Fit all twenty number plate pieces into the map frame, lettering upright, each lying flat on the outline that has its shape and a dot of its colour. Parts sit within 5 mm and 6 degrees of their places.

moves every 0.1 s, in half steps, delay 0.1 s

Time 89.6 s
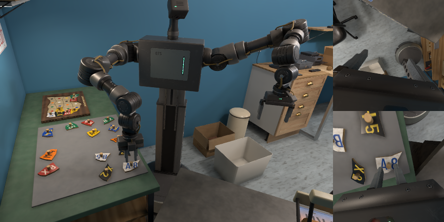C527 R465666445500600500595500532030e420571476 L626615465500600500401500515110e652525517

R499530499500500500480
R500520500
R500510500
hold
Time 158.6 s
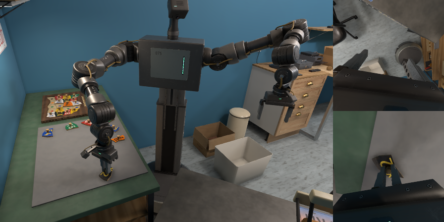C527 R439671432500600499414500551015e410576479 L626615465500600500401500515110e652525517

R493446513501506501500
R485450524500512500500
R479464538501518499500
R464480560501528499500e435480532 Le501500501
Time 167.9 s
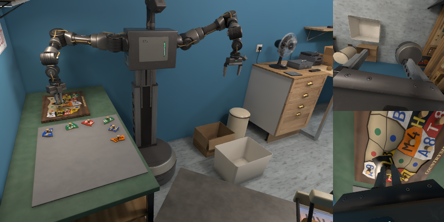C527 R322659576501600499561500579015e318562630 L622615627500600500407500464110e618525684

R408498597501546501500
R413500600501544501500
R420500596499542501500
R429502593499540501500
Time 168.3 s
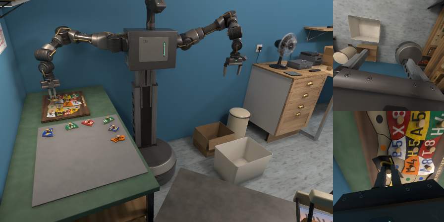C527 R302659598500600500584500554015e322560649 L622615627500600500407500464110e618525684

R440504584500534500500e513508547
R454512567501526501500
R468522550501520501500
R482530530501512501500
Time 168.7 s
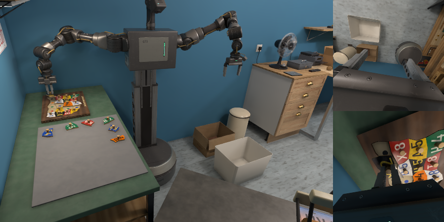C527 R291660613500600500594500535015e324562656 L622615627500600500407500464110e618525684

R489534517500508500500
R494530506
R499522501
hold
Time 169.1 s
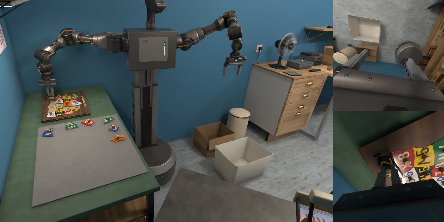C527 R288667618500600500596500529015e324566657 L622615627500600500407500464110e618525684

R501502499
R500500500
hold
hold
R500502503
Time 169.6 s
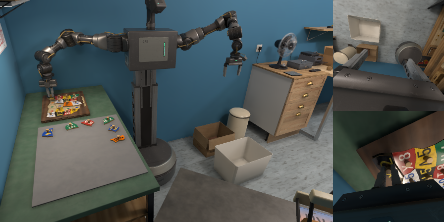C527 R288668618500600500596500529015e324567656 L622615627500600500407500464110e618525684

R500504506
R500508506
R500512503
R499512501
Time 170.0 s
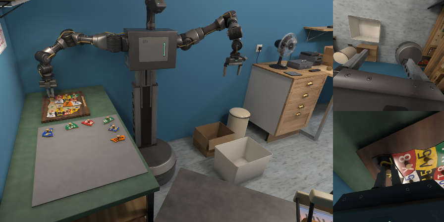C527 R288670618500600500596500529015e324568657 L622615627500600500407500464110e618525684

R499510501
hold
hold
R501502501500498500515
hold
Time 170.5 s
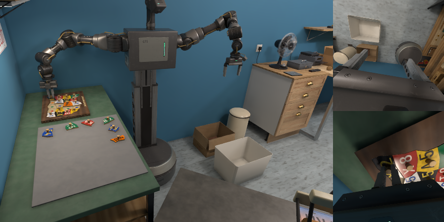C527 R288671619500600500596500529015e324568657 L622615627500600500407500464110e618525684

hold
hold
hold
R500498500
hold
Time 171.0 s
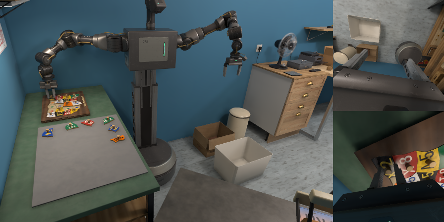C527 R288671619500600500596500529030e324569657 L622615627500600500407500464110e618525684

hold
hold
R500492500
R501482499
R504470496
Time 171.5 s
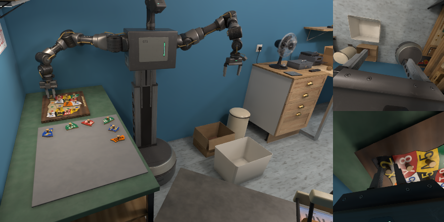C527 R288671619500600500596500529030e324568657 L622615627500600500407500464110e618525684

R508466491500498500500
R520470480500494500500
R532478467500490500500
R548486449500484500500
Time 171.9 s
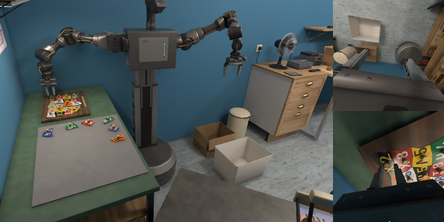C527 R290665617500600500595500531030e324564657 L622615627500600500407500464110e618525684

R563494436501478499500
R578498423501472499500e488506463
R588500416500470500500e487510459
R595500408500470500500e484508442
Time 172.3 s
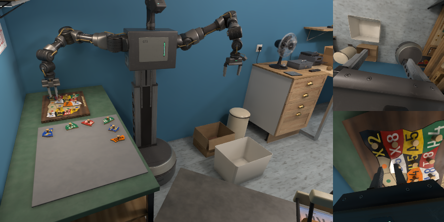C527 R302663605500600500590500544030e323563653 L622615627500600500407500464110e618525684

R599500410500468500500e484508428
R602500413501468499500e484510420
R605500413500468497500e488514410
R607500414499468499500e493516401
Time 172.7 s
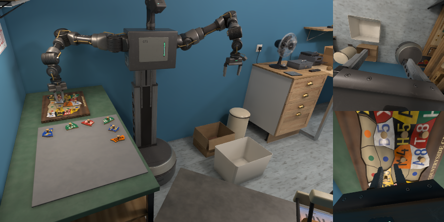C527 R322663586499600500578500563030e319565639 L622615627500600500407500464110e618525684

R605500418500468500500
R608500421500468500500
R609500422501468499500
R612500425500468500500
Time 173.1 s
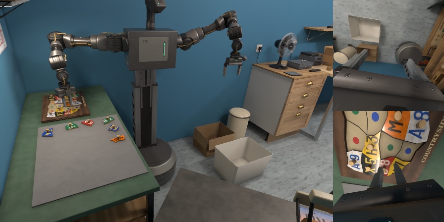C527 R346663567499600500560500580030e319567610 L622615627500600500407500464110e618525684

R614500427500468500500
R617500429499468499500
R617500429500468497500
R615498434501468499500
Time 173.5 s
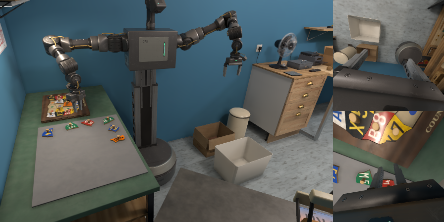C527 R366663554499600500542500591030e325569590 L622615627500600500407500464110e618525684

R620498435500468500500
R618500439500468500500e589506380
R622500441499468499500e594498390
R618498442500468500500
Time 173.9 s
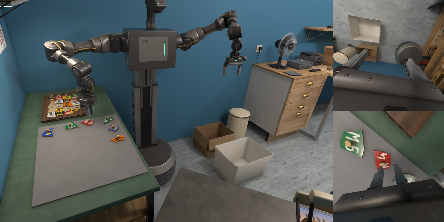C527 R390663541500600500521500598030e340571564 L622615627500600500407500464110e618525684

R615500448500470500500
R608504455500472500500e601500425
R597508461499476499500e593490440
R575510469499480499500
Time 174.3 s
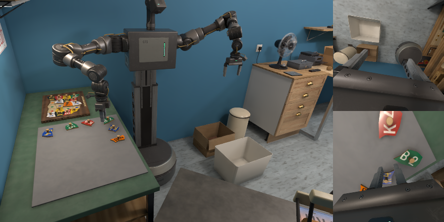C527 R413663530500600501500499600030e360571546 L622615627500600500407500464110e618525685

R554512480500486500500
R534510488500492500500
R518506493499494499500
R507504496
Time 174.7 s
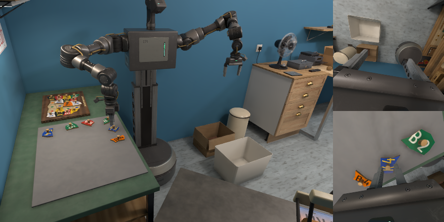C527 R425665525500600501489499599030e373571538 L622615627500600500407500464110e618525685

hold
hold
hold
R500512503
R500524503
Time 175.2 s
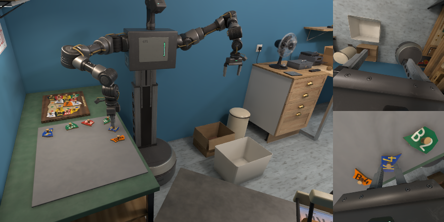C527 R426666524500600500488500599030e373571538 L622615627500600500407500464110e618525685

R500532503
R500530500500500500480
R500522500
R500510500
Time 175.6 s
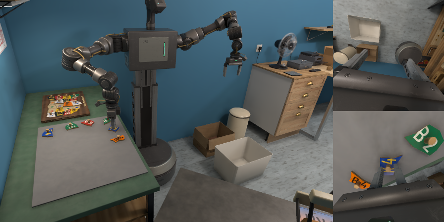C527 R426671524500600500488500599030e374575538 L622615627500600500407500464110e618525685

hold
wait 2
R499500499500500500495
hold
hold
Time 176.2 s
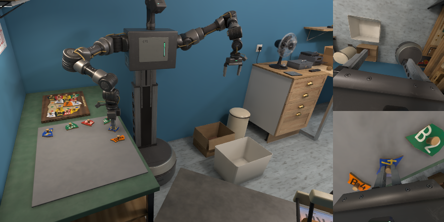C527 R426672524500600500488500599014e374575538 L622615627500600500407500464110e618525685

hold
R500486500
R499470501
R494454503500502500500
R489448506500504500500
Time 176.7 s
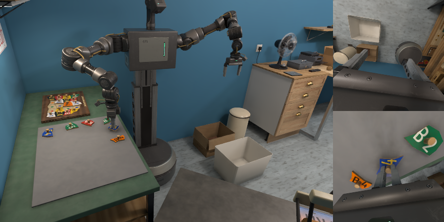C527 R426669524500600500488500599014e374574538 L622615626500600500407500464110e618525685

R475452512500508500500
R456464519501512501500e458474520
R435480529501520501500e440484533
R414490539500526500500e420494548
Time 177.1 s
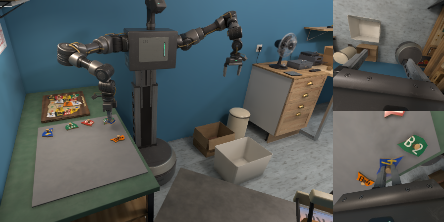C527 R420660527500600500494500600014e367569541 L622615627500600500407500464110e618525684

R397496551500530500500e403500565
R389498562500532500500e396500583
R386500571500536500500
R385498575500538500500
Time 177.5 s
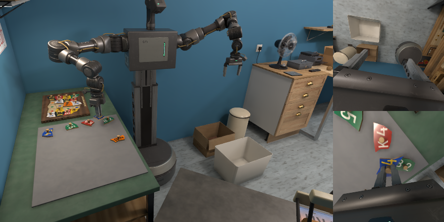C527 R399659538500600500516500599014e349568554 L622615627500600500407500464110e618525685

R388500580501538501500
R389500585501536501500
R392500590500536500500
R398500593500538500500
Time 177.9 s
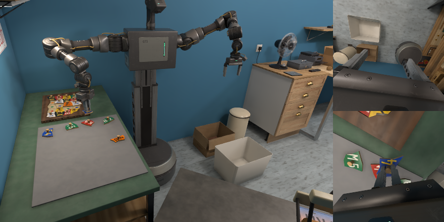C527 R377659555500600500541500591014e330569579 L622615627500600500407500464110e618525684

R405502597501538499500e449488652
R409500596501536501500e466464643 Le500502500
R420500590501532501500e479458630
R432504581501528501500
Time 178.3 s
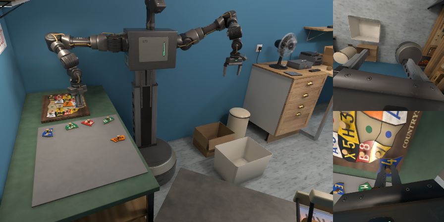C527 R356659577500600500565500576014e318564616 L621615627500600500407500464110e618525685

R448514564500522500500
R461522549500516500500
R476530530500510500500
R487534516500506500500
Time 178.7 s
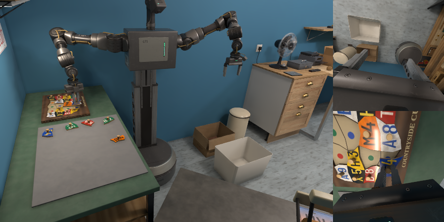C527 R348662587500600500574500567014e318562628 L622615627500600500407500464110e618525685

R496530507
R499522501
hold
hold
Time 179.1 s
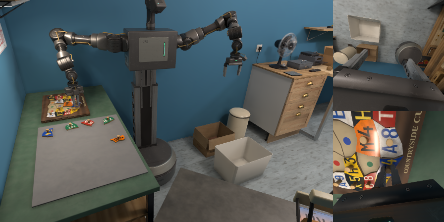C527 R347668588500600500575500566014e318563629 L622615627500600500407500464110e618525685

hold
R500502500
R500506497
R500510497500502500500
R501512499e500508500
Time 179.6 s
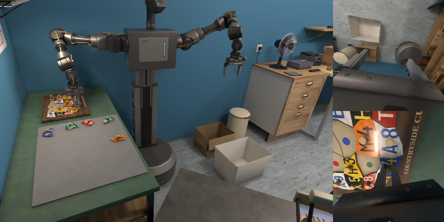C527 R347669588500600500575500566014e318563628 L622615627500600500407500464110e618525685

R500512500e500510500
R500508500
R501504501
hold
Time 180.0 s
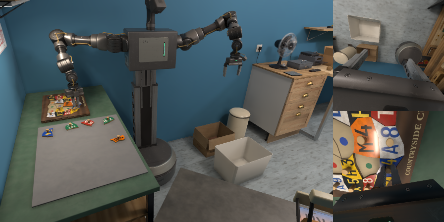C527 R347671588500600500576500566014e318565628 L622615627500600500407500464110e618525685

hold
hold
R500502500500500500516
hold
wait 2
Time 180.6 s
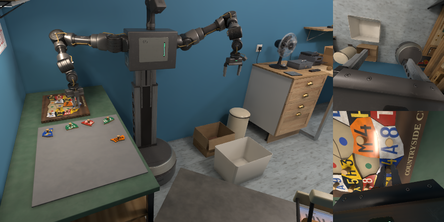C527 R347671588500600500576500566026e318565628 L622615627500600500407500464110e618525685

hold
hold
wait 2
R500490500
R500480500
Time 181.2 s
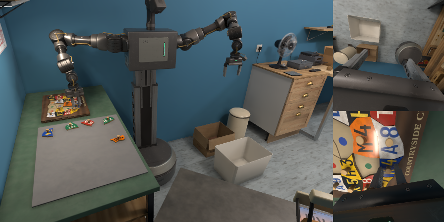C527 R347671588500600500575500566030e318565628 L622615627500600500407500464110e618525685

R504470496
R508466489
R518470476
R529478461
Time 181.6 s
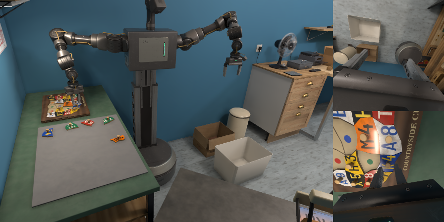C527 R348665587500600500576500566030e318563628 L622615627500600500407500464110e618525685

R545488440
R557494424
R570498409
R577500399
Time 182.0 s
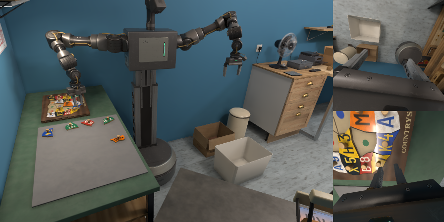C527 R357663574500600500575500566030e319564614 L622615627500600500407500464110e618525685

R584500392
R582500393
R577504402
R567508414e554514399
